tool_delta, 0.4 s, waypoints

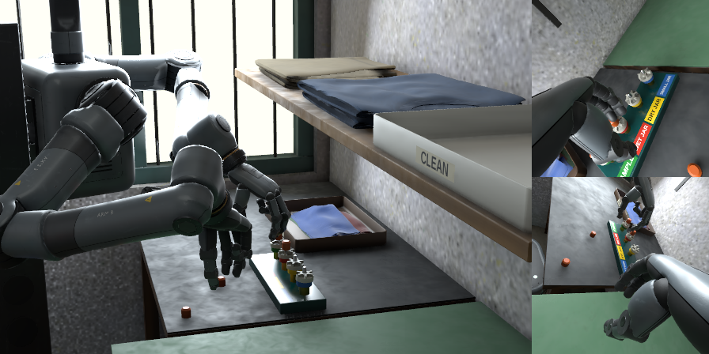R -78 498 1261, 1 100 -2, 40 2 92, 46, tips 16 16 124, 26 78 124, 6 78 124, -13 40 66. L -18 523 1558, 3 100 -1, -94 3 34, 44, tips 16 -17 124, 26 -77 125, 6 -77 125, -13 -40 67. Base. Camera 633, 0 26 97, 100 1 0

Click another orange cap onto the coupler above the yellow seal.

R500500500500500500499t500500500i500501500m500501500r500500500 L545571543496500500501t500500500i500500500m500500500r500500499 B500500500
